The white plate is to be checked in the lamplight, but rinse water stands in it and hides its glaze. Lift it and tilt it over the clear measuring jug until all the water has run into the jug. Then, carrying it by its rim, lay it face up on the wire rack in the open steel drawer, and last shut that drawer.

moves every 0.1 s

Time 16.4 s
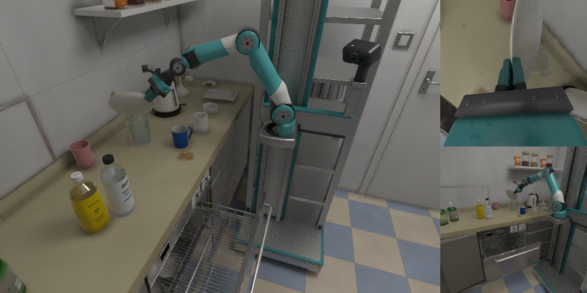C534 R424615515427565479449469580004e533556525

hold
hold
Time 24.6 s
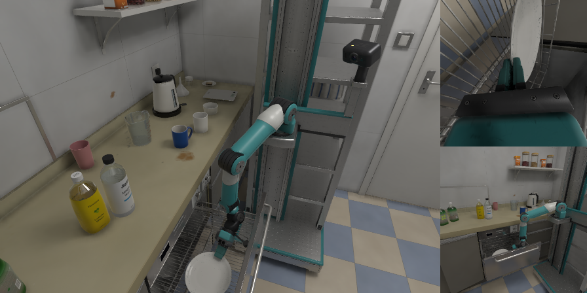C534 R502765419458553426474415453004e518662463

hold
hold
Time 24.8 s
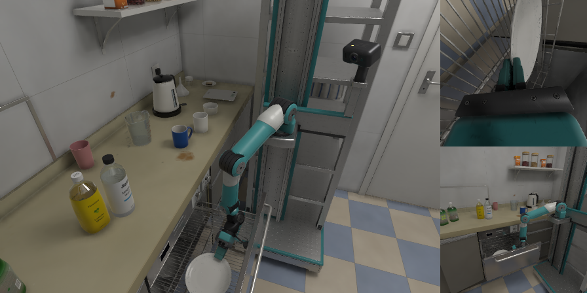C534 R502766419459553426474415453004e518664463

R500499499
hold
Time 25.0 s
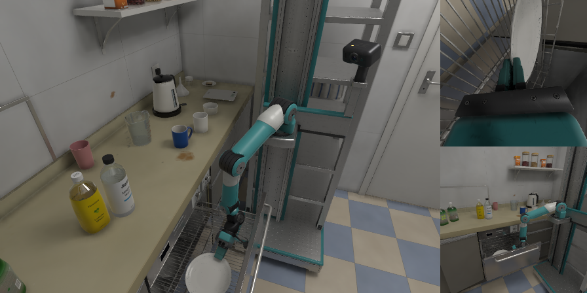C534 R502766419458553426474415453004e518664463

hold
R500502500
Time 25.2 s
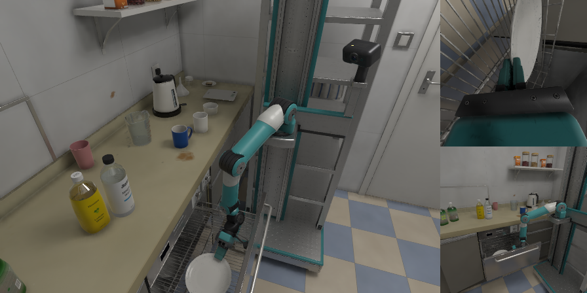C534 R502766419459553426474415453004e518664463

R500505500
R500511500
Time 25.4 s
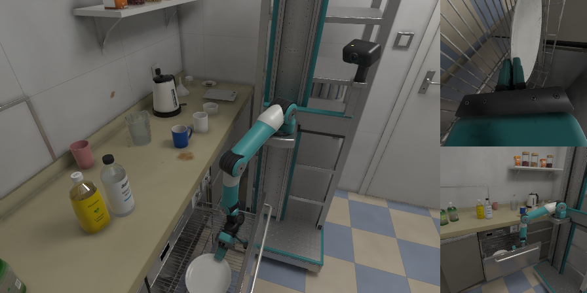C534 R502768419459553426474415453004e518665464

R500515500
R500515500
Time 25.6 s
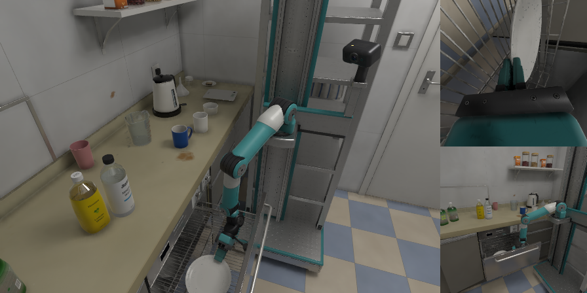C534 R502771419459553426474415453004e520668464

R501512500
R501509499
